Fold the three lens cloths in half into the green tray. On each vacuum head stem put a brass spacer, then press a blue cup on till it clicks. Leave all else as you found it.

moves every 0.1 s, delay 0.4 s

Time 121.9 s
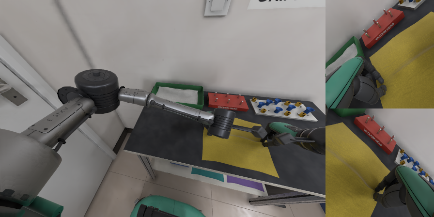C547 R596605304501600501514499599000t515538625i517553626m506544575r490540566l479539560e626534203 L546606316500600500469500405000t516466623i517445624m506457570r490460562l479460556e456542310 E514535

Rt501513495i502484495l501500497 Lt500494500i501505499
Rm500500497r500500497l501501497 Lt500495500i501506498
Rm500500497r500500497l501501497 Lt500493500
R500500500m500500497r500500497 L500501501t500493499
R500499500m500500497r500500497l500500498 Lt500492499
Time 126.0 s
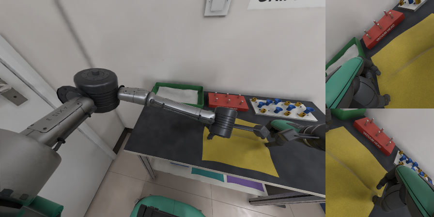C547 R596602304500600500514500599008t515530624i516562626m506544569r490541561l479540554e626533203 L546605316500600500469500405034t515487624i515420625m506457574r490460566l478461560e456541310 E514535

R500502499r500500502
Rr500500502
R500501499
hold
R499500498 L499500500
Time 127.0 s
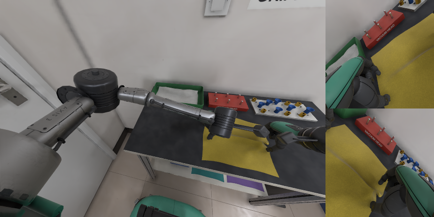C547 R596603303501600500513500599028t515517624i515577625m506544574r490541566l479539559e626534203 L546605316500600500469500405034t515487624i515420625m506457574r490460566l478461560e456541310 E514535

R500503499 L501504500
R501506499500501501500 L501507500
R501507499 L501508500
R500506500 L500507500
R500506500
L499506500i501499501
L500505500
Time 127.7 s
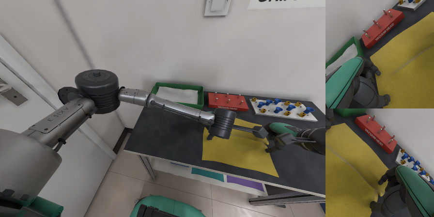C547 R596605303500600500514500599028t515517624i515576625m506544574r490541566l479539559e626534203 L546606316500600500469500405034t515487624i515421625m506457574r490460566l478461560e456542310 E514535

Rt500501500
R500505499 Li500498501
Rt500502501
Ri500500501
Rt501503500i500498500 L500505500t501497501i501503500
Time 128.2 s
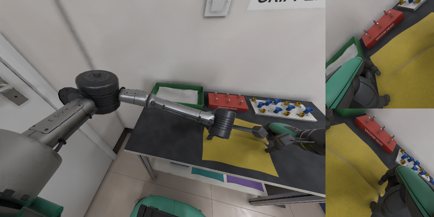C547 R596605304500600501514499599029t515516624i515576625m506544574r490541566l479539559e626534204 L546606316500600500469500405034t515487624i515421625m506457574r490460566l478461560e456542311 E514535

Rt500505500i500495500 Lt500495500i500506499
R501505500t500506500i500494500
Rt500502500i500495500 Li500506500
R501504499t501501500i501494500 Lt501495500i501501500
Ri501493500
Lt501495500
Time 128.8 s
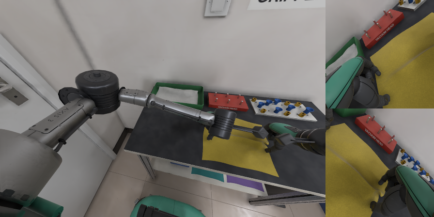C547 R596605303500600501514500599028t514517625i515576625m506544574r490541566l479539559e626534204 L546606316500600500469500405033t515486625i515421626m506457574r490460566l478461560e456542310 E514535

R500505499i500492499 Li500501500
Ri500491499 Lt500495500
Li500501500
Lt501495500
Ri501492499 Li501501500
R501506498 Lt501492499i501507499m500500499r500500499l500500499
Lt502485497i502515498m500500497r500500497l500500497
Ri501492499 Lt502478495i502521496l501500497
R500505499 L500505501t502478495i502518496m500500497r500500497
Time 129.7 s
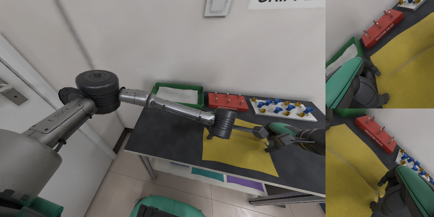C547 R596605304500600501514499599026t514517625i514572626m507544574r490541566l479539559e626534203 L546606316500600500469500405030t514484625i514421625m506457574r490460566l478461560e456542310 E514535

Lt501486497i502515497m500500497r500500497l501499498
L500504498500500500500t500492499i501511498m500500497r500500497l500500498
R500505497i501492499 L499504498t500494499i501509498m500500497r500500497l500500498
L499505498t500494499i501509498m500500497r500500497l500500498
Lt500493498i501510497m500500497l500499498
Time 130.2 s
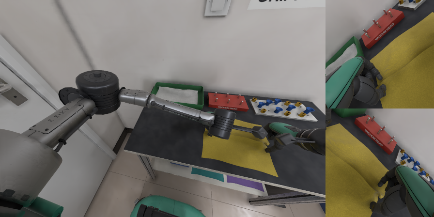C547 R596605304500600501514499599026t515516625i515570626m507544574r490541566l479539559e626534203 L546607316500600500469500405000t516463620i517438622m506457570r490460562l479460557e456542310 E514535

Lt500492498i501511497m500500497r500499498l500499498
Ri501492499 Lt501491497i502512496m500499498l500499498
L499506499m500499498
R500506498i501492499 Lt501491497i502512496m500499499r499499499l500499499
Ri501491499 Lm500499499
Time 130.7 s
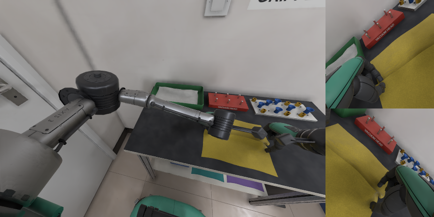C547 R596605304500600501514499599025t515516625i515569626m507544574r490541566l479539559e626534203 L546607316501600501469501405000t516459621i516443623m506457565r490460558l479459553e456543310 E514535

Lt501490497i502513496r500499499
Ri501490499 L499506499r500498499
Ri501490499 Lt501489496i502513495
Ri501489499 L499506499i502514495
R500506497i502488499 L500505499t501488496
Ri502486498
R500506497t500504499i502489497 Li502514494
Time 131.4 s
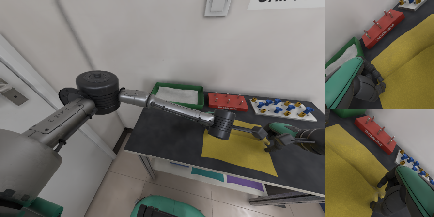C547 R596605304500600502514498599024t515517625i514568627m507544574r490541566l479539559e626534203 L547607316501600501469501405000t517459622i517443624m506455562r490458556l478458551e456542310 E514535

Rt500512498i503481495m500500499r500500499l500500499 L499506499t501487495i502515494
Rt501519496i504476492m500500497r500500497l500500497
Rt501520495i504475490l501500497 L499505499
Rm500500497r500500497
R501504501t501513497i501490496m500500497r500500497l501501498
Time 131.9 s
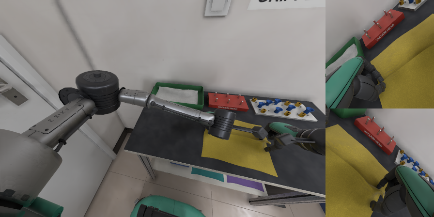C547 R596605304500600502514498599021t515518625i515565628m507544574r490541566l479539559e626534203 L547606316501600501469501405000t516458622i517444624m506455562r490457556l478458551e456542310 E514535

R501504501m500500497l500500498 L500506500
R501505500t502514496i500489495m500500497r500500497l500500498
Rt502516495i501487494m500500497l500500498
Ri501487494m500500497r500501497l500501498
Rt502517495i502486494m500500497l500501498 L500507501
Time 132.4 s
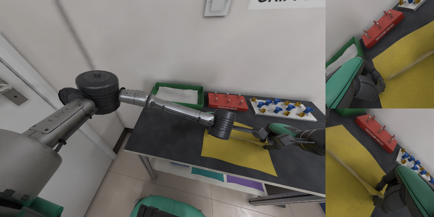C547 R596605303500600500514500599000t515531623i520544622m507544570r490540562l479540556e626534204 L546606316501600500469501405000t516458622i516444624m506455562r490457556l478458551e456542310 E514535

Ri503486493r500501498l500501498
Rt503520494i503484491m500501498r500501498 L499506500
Rt503521494l500501499
Rr499501499
Rr499501499 L500505501
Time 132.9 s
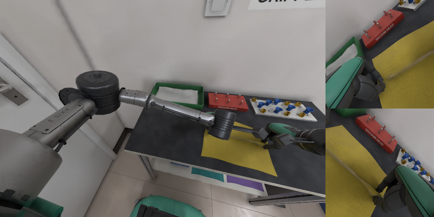C547 R596605303500600500514500599000t514531623i518544623m507544565r490541558l479540553e626534204 L547607316501600500469501405000t516458622i516444624m506455562r490457556l478458551e456543310 E514535

hold
Rr500501500 L500506500
R502505501
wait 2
R502504500
hold
R502505501
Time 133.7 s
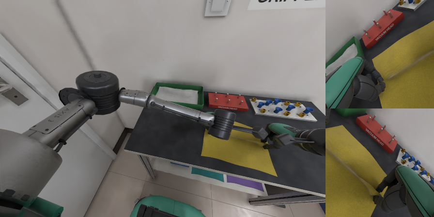C547 R596605303500600500514500599000t514532623i518545623m507545563r490543556l478542551e627534204 L547606316501600501469501405000t516458622i516444624m506455562r490457556l478458551e456543310 E514535

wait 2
R502503501 L500503501
R502500501 L500501501
R502497502500499500500 L500498500
R502495502 L500495500500501501500
R501492502 L500492500500501501500
R500490502500499499500 L500490500
R500488502 L500489500
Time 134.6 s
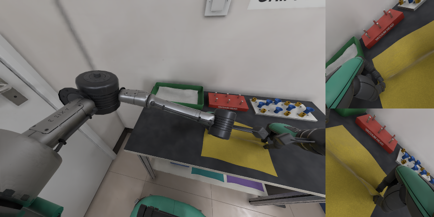C547 R596605303500600500514501599000t514532623i518545624m507545563r490543556l478542551e626534203 L546606316500600500469500405000t516458622i516444624m506455562r490457556l478458551e456542310 E514535

R500488503500498500500 L500489500500501500500
R500487503 L501487500
R500487503500499500500 L501487499500502500500
R500487503500499500500 L500487499
R500488503 L500488499
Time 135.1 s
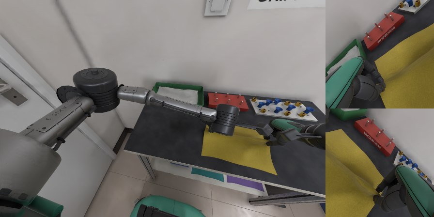C547 R596600304500600500512500599000t514533624i518545624m507545563r490543556l478542551e626533203 L546602316499600500468500405000t516458622i516445624m506455562r490457556l478458551e456541310 E514535

R500489502500499500500 L500488500500501500500e500491501
R500490502 L500490500
R501491502500499500500 L500492500499501501500
R501492502 L501492499
R500493502500499500500 L500493499
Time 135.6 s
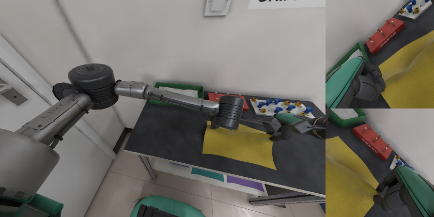C547 R596594306500600500510500599000t514533624i518545624m507545563r490543556l478542551e626533203 L547595316500600500466500406000t516458622i516445624m506455562r490457556l478458551e455538311 E514535

R500495501 L500494500
R500497500
L500499500
hold
hold
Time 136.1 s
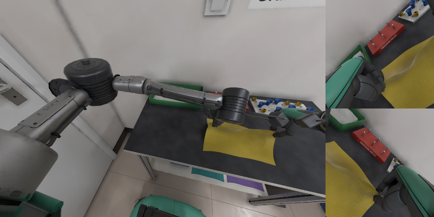C547 R597589307500600500508500600000t514533624i518545624m507545563r490543556l478542551e626532203 L547591315499600499465499406000t516458622i516445624m506455562r490457556l478458551e455535311 E514535

hold
hold
R500501500
hold
hold
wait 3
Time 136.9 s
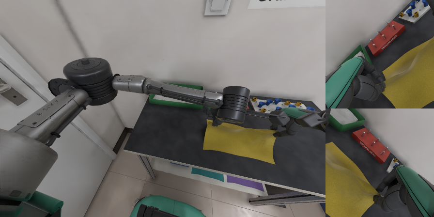C547 R597589307500600500508500600000t514533624i518545624m507545563r490543556l478542551e626532203 L547590315499600499465499406000t516458622i516445624m506455562r490457556l478458551e455535311 E514535

hold
hold
hold
hold
hold
hold
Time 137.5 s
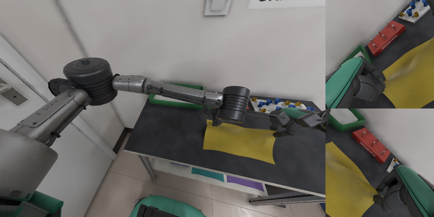C547 R597589307500600500508500600000t514533624i518545624m507545563r490543556l478542551e626532203 L547590315499600499465499406000t516458622i516445624m506455562r490457556l478458551e455535311 E514535

hold
hold
hold
hold
hold
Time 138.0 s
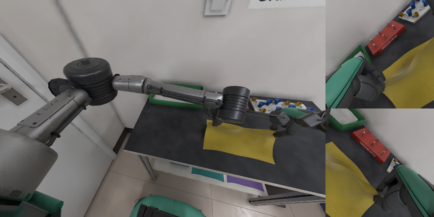C547 R597589307500600500508500600000t514533624i518545624m507545563r490543556l478542551e626532203 L547590315499600499465499406000t516458622i516445624m506455562r490457556l478458551e455535311 E514535

hold
hold
R499492500 L500492500500501499500
R499484500 L500484500
R499480501 L499480500
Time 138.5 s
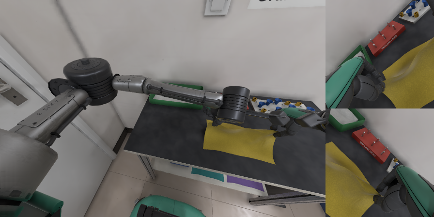C547 R597589307500600500508500600000t514533624i518545624m507545563r490543556l478542551e626532203 L547590315499600499465499406000t516458622i516445624m506455562r490457556l478458551e455535311 E514535

R499480501 L499480499
R499481501 L499481500
R499481501 L499482501
R498482501 L499482501e498489500
R497482502 L498482501501500499500
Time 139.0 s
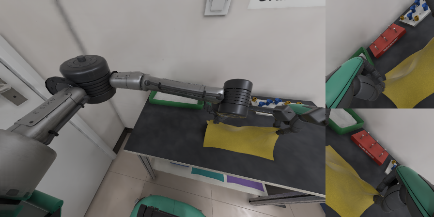C547 R597584307500600500508500600000t514533624i518545624m507545563r490543556l478542551e626532203 L547585315500600499464499407000t516458622i516445624m506455562r490457556l478458551e454533311 E514535

R497484502 L498484501
R496485503 L497485502
R494486504 L494486504
R490486506 L490486506
R485486509501500500500 L485486509501501500500
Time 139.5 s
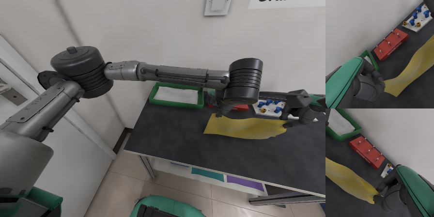C547 R596574307500600500508500600000t514533624i518545624m507545563r490543556l478542551e626531204 L546576316500600500464500407000t516458622i516445624m506455562r490457556l478458551e453528311 E514535

R481486512502500500500 L481486511502501499500
R477487514502500500500 L477487514502500499500
R475489516502500500500e500489526 L475489515e472493498
R474491517502500500500e498487527 L473491517502500500500
R475493517503500500500 L473493518502500499500
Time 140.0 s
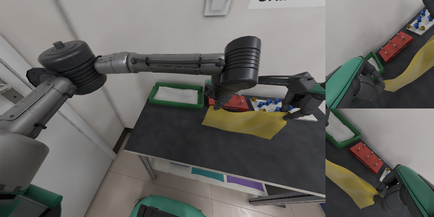C547 R591567310500600500508499600000t514533624i518545624m507545563r490543556l478542551e626529209 L542568319500600501464501407000t516458622i516445624m506455562r490457556l478458551e448526311 E514535

R475496517503500500500 L474496517502500499500
R475497518503500500500 L476497518503500499500
R476498519504500499500 L476498519503500499500
R476499520504500499500 L475499520503499499500
R475499521504500500500 L475499521504500499500
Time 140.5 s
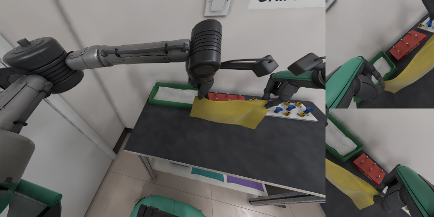C547 R579562318500600504508496600000t514533624i518545624m507545563r490543556l478542551e626524222 L529563327502600505464505407000t515458622i516445624m506455562r490457556l478458551e434524310 E514535

R475498522504500500500 L475499523504500499500e473500490
R475499523505500500500 L475498524504500498500
R476499524505500500500 L476498524504500498500
R477499524505500500500 L477500524504500498500
R479499524506500499500 L478500525505500498500
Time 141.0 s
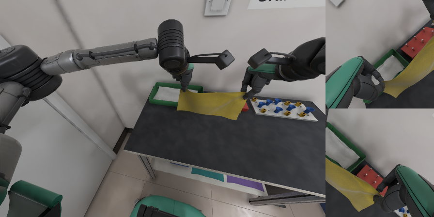C547 R566561329501599510508490599000t514533624i518545624m507545563r490543556l478542551e622521236 L516562337504599510464511407000t515458622i516445624m506455562r490457556l478458551e420526307 E514535

R481500524506500499500 L479499525505500498500
R482500523505500500500 L481499524505499499500
R484499523505500500500 L484500523505499499500
R486500523506500500500 L486500522505500498500
R488501523506500499500e486498516 L487500523505500498500
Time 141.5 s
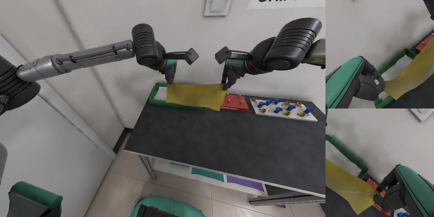C547 R553560341502598518508482598000t514533624i518545624m507545563r490543556l478542551e615520251 L504562350507598518464519409000t515458622i516445624m506455562r490457556l478458551e408528301 E514535

R489501523505500499500e487500515 L489500523505500498500
R491499523506500500500e487501514 L490500524505500498500
R493502524506500500500 L492501524505500498500
R495500524506500500500 L494500523505500498500
R495502522505500499500 L495502522505500498500
